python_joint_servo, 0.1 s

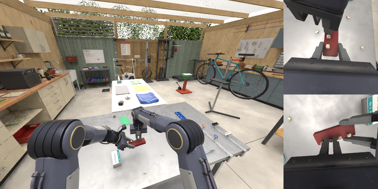R joints -32 52 -7 65 -12 72 25, 542 22 120, 0 1 -100, -11 99 1, 11. L joints -25 37 -32 103 62 48 62, 517 66 98, 24 -67 -70, -94 -34 0, 40. Torso joints 495. Base. Camera 66 0 691, 90 0 -43, 0 -100 0
right.servo_j([-0.559, 0.912, -0.125, 1.139, -0.213, 1.256, 0.441])
right.gripper.move(0.011)
left.servo_j([-0.441, 0.639, -0.565, 1.798, 1.091, 0.831, 1.084])
left.gripper.move(0.040)
torso.move(0.495)
base.move(0.000, 0.000, 0.000)

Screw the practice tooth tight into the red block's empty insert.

right.servo_j([-0.613, 0.918, -0.230, 1.142, -0.129, 1.247, 0.863])
right.gripper.move(0.008)
left.servo_j([-0.437, 0.635, -0.562, 1.800, 1.096, 0.834, 1.078])
left.gripper.move(0.030)
